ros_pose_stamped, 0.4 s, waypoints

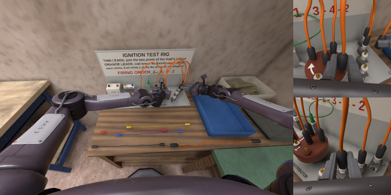R 665 -314 149, 69 58 -42, 64 -76 1, 19. L 630 -165 169, 80 -41 -43, -45 -89 1, 19. Base. Head -3 48. Camera 135 -9 644, 66 -4 -75, -6 -100 0
right_pose: {position: {x: 0.6650, y: -0.3144, z: 0.1492}, orientation: {x: -0.792, y: -0.291, z: -0.505, w: 0.182}}
right_gripper: {position: 0.0187}
left_pose: {position: {x: 0.6300, y: -0.1646, z: 0.1689}, orientation: {x: 0.823, y: -0.195, z: 0.518, w: 0.128}}
left_gripper: {position: 0.0186}
base: {forward: 0.0000, left: 0.0000, turn_left: 0.000}
head: {pan: -0.058, tilt: 0.839}

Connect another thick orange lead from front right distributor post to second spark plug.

right_pose: {position: {x: 0.6861, y: -0.2976, z: 0.1432}, orientation: {x: -0.792, y: -0.290, z: -0.506, w: 0.180}}
right_gripper: {position: 0.0000}
left_pose: {position: {x: 0.6554, y: -0.1761, z: 0.1629}, orientation: {x: 0.821, y: -0.198, z: 0.520, w: 0.127}}
left_gripper: {position: 0.0000}
base: {forward: 0.0002, left: 0.0001, turn_left: 0.001}
